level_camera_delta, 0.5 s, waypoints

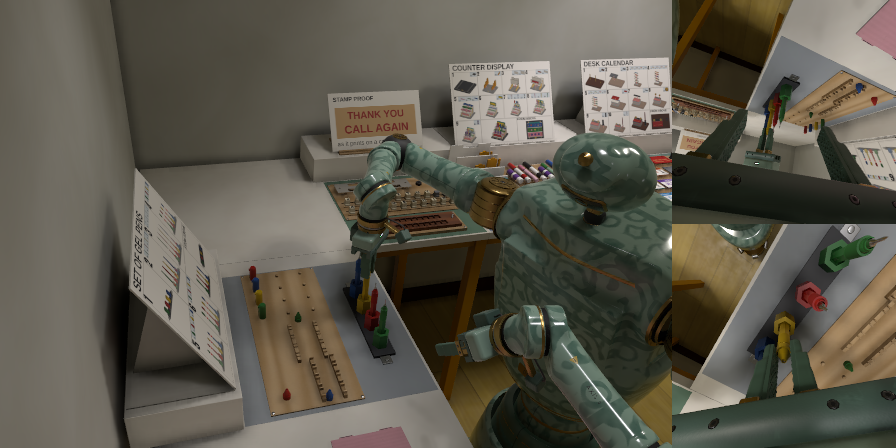R 114 777 1053, 0 100 0, -44 0 -90, 16. L 266 704 750, -34 71 62, -88 0 -48, 80. Base. Camera 901, 3 53 85, 100 -5 0

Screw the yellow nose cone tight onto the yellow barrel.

R500501500501618500496 L500500500 B500500500
